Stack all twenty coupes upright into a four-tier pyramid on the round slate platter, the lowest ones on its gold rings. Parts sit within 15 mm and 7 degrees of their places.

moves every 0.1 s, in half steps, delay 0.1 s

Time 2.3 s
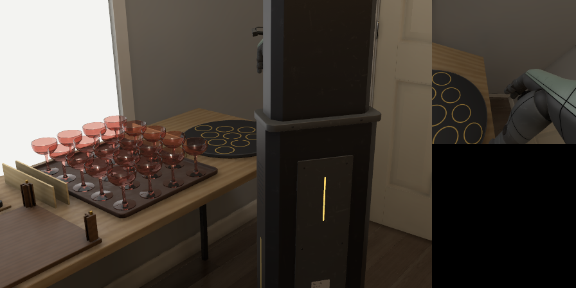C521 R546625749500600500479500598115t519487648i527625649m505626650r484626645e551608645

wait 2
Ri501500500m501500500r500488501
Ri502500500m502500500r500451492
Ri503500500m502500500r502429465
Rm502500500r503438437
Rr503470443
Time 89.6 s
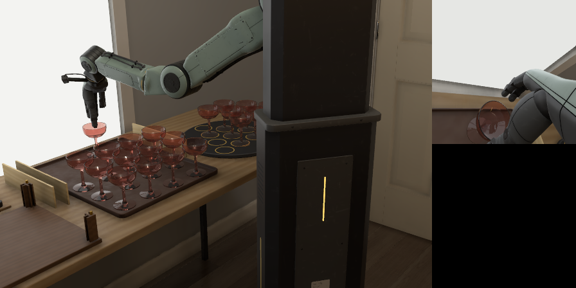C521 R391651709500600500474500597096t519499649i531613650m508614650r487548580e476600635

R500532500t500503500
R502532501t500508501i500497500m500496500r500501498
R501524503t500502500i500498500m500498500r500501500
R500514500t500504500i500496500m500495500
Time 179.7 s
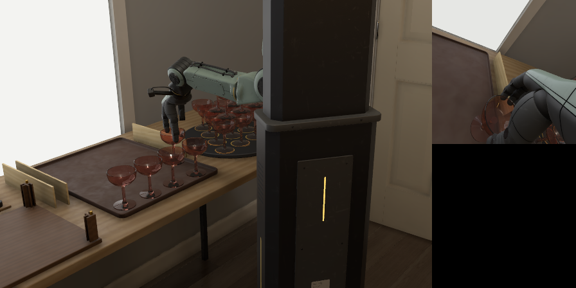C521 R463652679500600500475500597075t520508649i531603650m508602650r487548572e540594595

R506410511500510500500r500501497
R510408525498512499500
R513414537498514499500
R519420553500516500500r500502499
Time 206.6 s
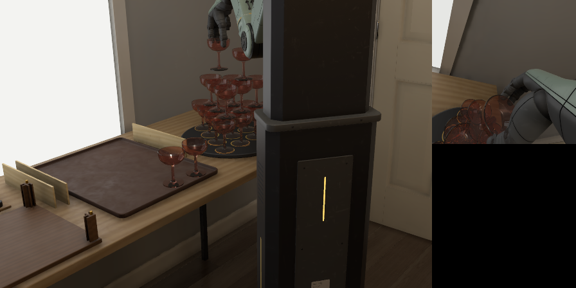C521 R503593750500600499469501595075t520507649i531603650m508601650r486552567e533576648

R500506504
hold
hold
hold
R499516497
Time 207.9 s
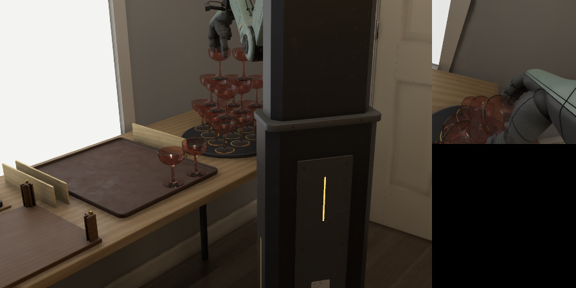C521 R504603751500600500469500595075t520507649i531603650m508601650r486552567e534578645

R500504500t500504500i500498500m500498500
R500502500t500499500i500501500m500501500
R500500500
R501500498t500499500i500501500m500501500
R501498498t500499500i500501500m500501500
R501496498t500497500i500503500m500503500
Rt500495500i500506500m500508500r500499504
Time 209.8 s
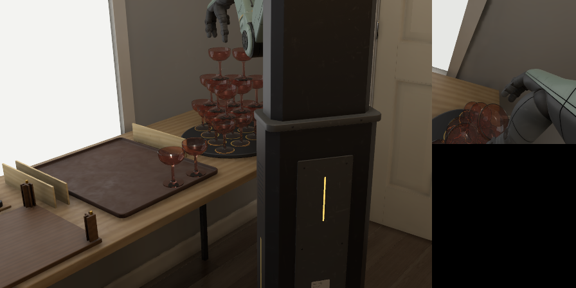C521 R502587745500600500458500591094t519499649i531613650m508613650r487548579e534575649

R466488409498470499500
R462502402498470499500
R463510401497470501500
R466526404497468501500
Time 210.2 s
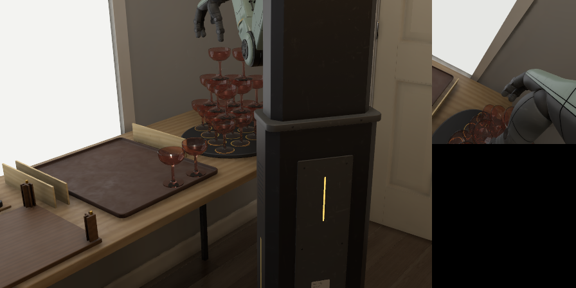C521 R495585726500600501439500579096t519499649i531613650m508613650r487548579e533580641

R467540410497468501500
R469552415497470501500
R469562419497468501500
R470568422498468499500
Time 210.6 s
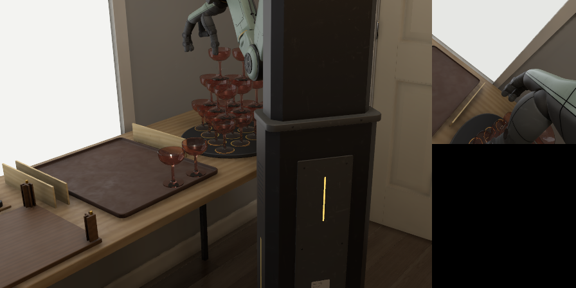C521 R488594706500600500422500562096t519499649i531613650m508613650r487549579e535587627

R471568420498470499500
R471566420499470502500
R471566420499470502500
R472566423499470502500
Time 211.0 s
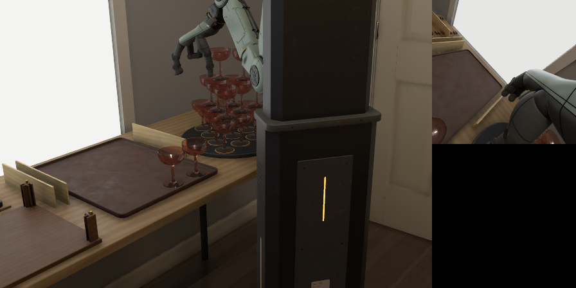C521 R480611686500600500408500539096t519499649i531613650m508613650r487548579e539593608

R472564423499470502500
R470566422498470499500
R470566422498470499500
R472564423499470502500
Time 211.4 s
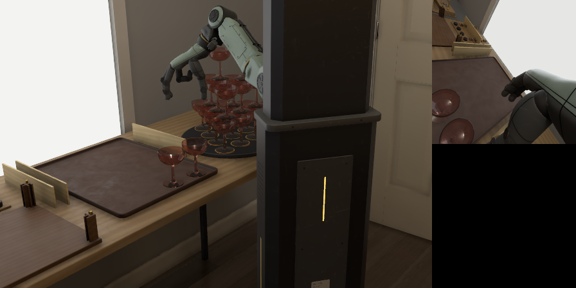C521 R475623671501600500402501520096t519499649i531613650m508613650r487548579e541594599

R472564423499470502500
R472566423499470502500
R474566424499470502500
R476562433499472502500
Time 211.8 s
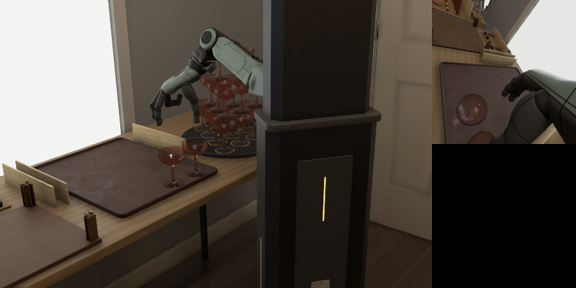C521 R469638654500600500400500496096t519499649i531613650m508613650r487548579e546595590

R480558449499476502500
R487544467499484502500
R494528484500490500500
R498514495
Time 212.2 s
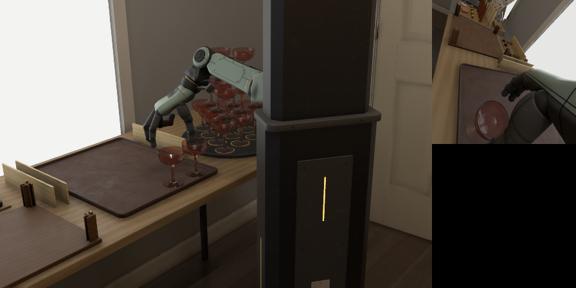C521 R465649643500600500402500480096t519499649i531613650m508613650r487549579e548595588

R501504498499498502500
hold
hold
R499516502t500502500i500498500m500498500
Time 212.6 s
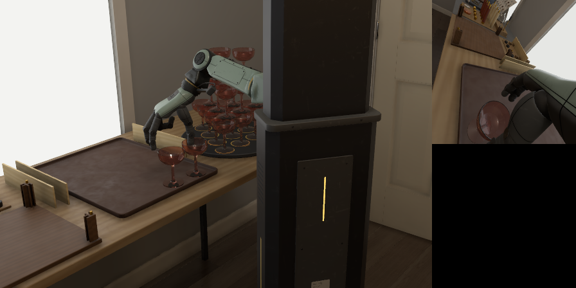C521 R465650643500600500402499479096t519499649i531613650m508613650r487548579e548595588

R499532502t500503500
R499532502t500508501i499496501m500496500r500500498
R500524500t500502500i500498500m500498500r500500501
R500514500t500504500i500496500m500495500r500500501
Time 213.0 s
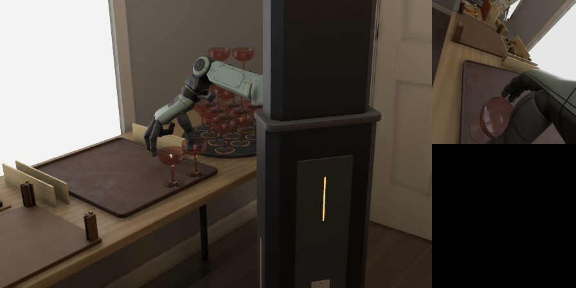C521 R465656643500600499402500479088t520503649i531611650m508611650r487549579e547595588

R500508500m500495500r500500501
R500504500t500503500i500496500m500495500
R500502500t500503500i500496500m500495500
R500502500t500503500i500496500m500495500
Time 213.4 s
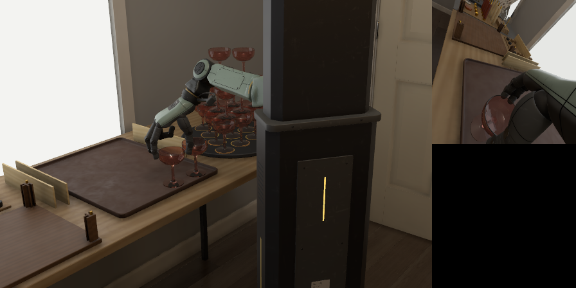C521 R465658643500600500402500479081t520506649i531607650m508606650r487549580e547595588

Rt500503500i500496500m500495500
R500502500t500501500i499500500m500499500
R500504500t500507500i500498500m500498500r500500498
Rt500512500i500496500m500496499r500500496
Rt500513500i500495500m500495499
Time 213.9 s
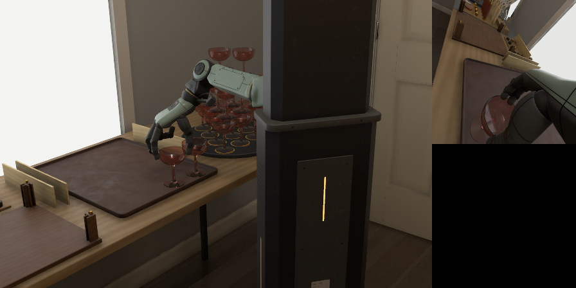C521 R465658643500600500402500479078t520506649i530604650m508603650r487549579e547595588

Rt500514500i499493500m500493499r500500496
Rm500492500r500500497
R500498500r500500497
R500490500501500498500m500492499r500501497
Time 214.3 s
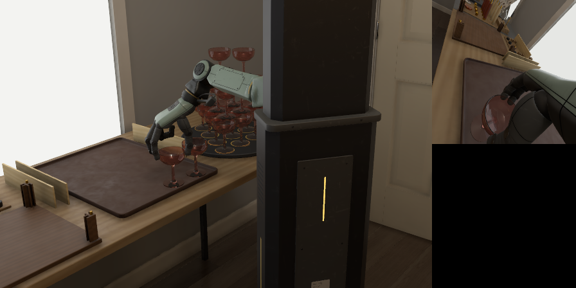C521 R465659643500600500402500479075t520509649i531604650m508603650r487549574e547595588

R500478500r500501497
R500460500500502500500
R500440500500504500500i500494500r500501497
R500420500500506500500
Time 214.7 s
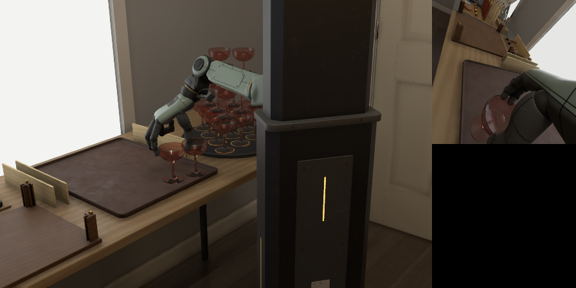C521 R465654643500600500402500479075t520508649i531603650m508603650r487550571e548595588

R500408500500508500500
R504406506498508499500r500501498
R508408515498510499500
R514418531498512499500
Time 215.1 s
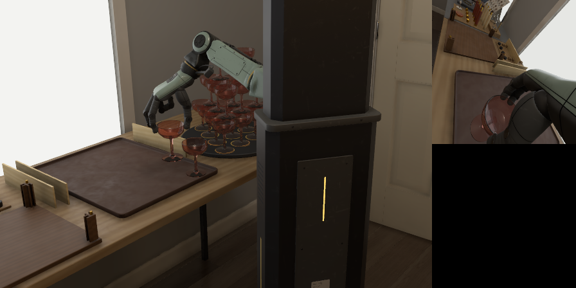C521 R465635644500600500401500485075t520508649i531603650m508603650r487551568e547595588

R523430546500512500500
R533440562500512500500
R538450573498510499500
R542454580499510497500
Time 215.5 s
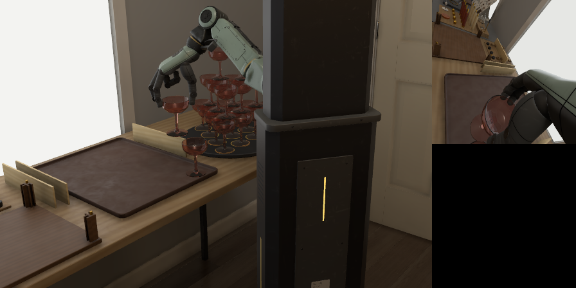C521 R470618653500600500400500494075t520508649i531603650m508603650r487551567e543595593

R542454584501512498500
R543454582501512498500
R543454582501510498500
R543456582501512498500
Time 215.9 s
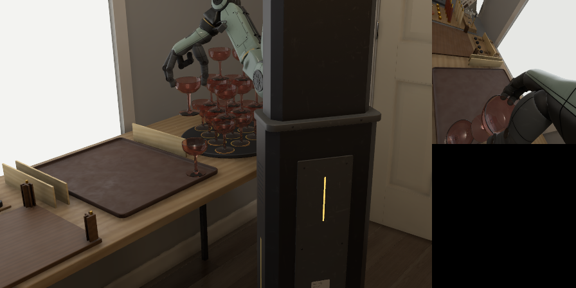C521 R479608671500600500400500503075t520508649i531603650m508603650r487551567e539593606

R543456582500512500500
R543458582500512500500
R545460583501512498500
R547466584501512498500
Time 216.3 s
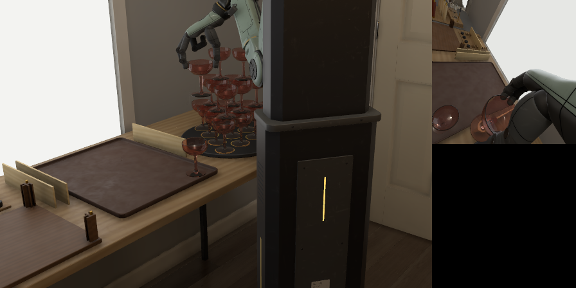C521 R489599689499600499401500512075t520508649i531603650m508603650r487551567e538589622

R546474586501510498500
R545480588501510498500
R547486588503512499500
R545492583503512499500
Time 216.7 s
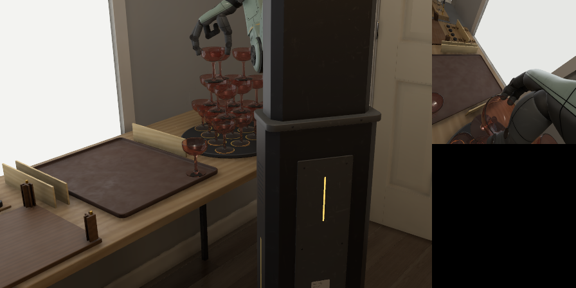C521 R500592711500600499402500521075t520508649i531603650m508603650r487551567e540581640

R541498577502512501500
R535504563502510501500
R527508546503508499500
R513510528
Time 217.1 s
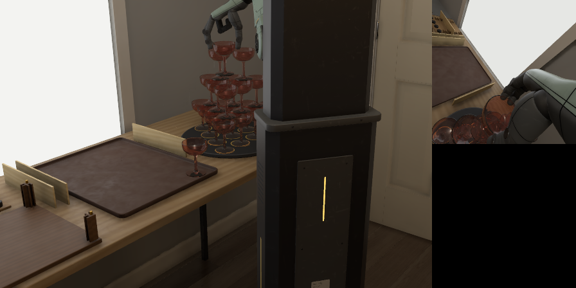C521 R508592725500600499404500528075t520508649i531603650m508603650r487551567e543577647

R505510513501502498500
R503504504
R500500500502502501500
hold
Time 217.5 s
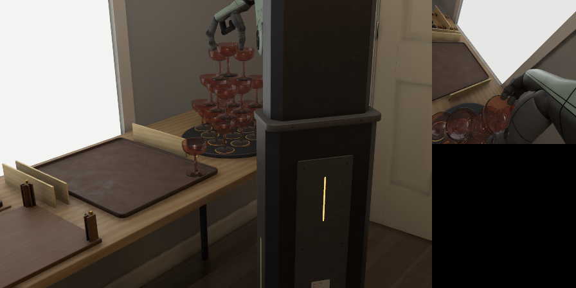C521 R510594729500600499405501530075t520508649i531603650m508603650r487551567e544576649

hold
R500514500
R500530500
R500532500
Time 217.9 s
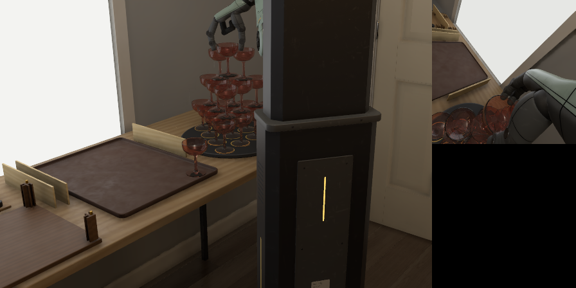C521 R510596730500600500405500531075t520508649i531603650m508603650r487551567e544577648

R500526500
R501518498
R501510498
R500504500
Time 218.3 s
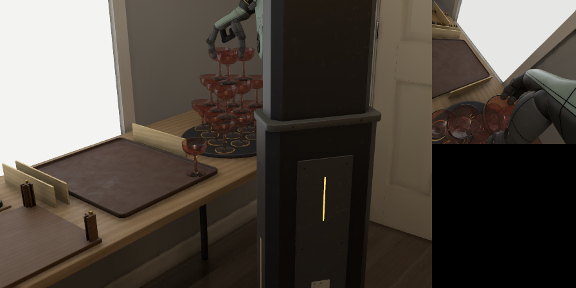C521 R510602730500600500405500531075t520508649i531603650m508603650r487551567e544578646

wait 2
R500500500t501510500i499495500m500495500
Rt500503500i500498500m500498500
Rt500499500i500501500m500501500
hold
R501498498i500501500m500501500
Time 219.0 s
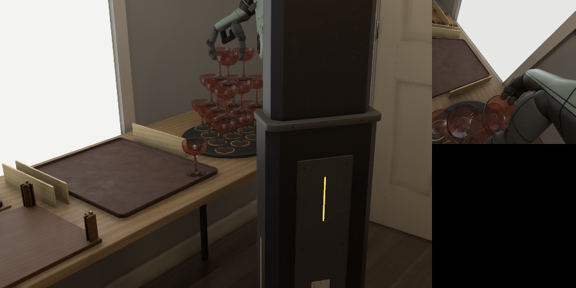C521 R510602730500600500405500531078t520507649i531604650m508604650r487551567e544578646

R501496498t500499500i500501500m500501500
Rt500497500i500503500m500503500
R500496500t500494500i500507500m500507500r500499504
Rt500495500i500505500r500497507
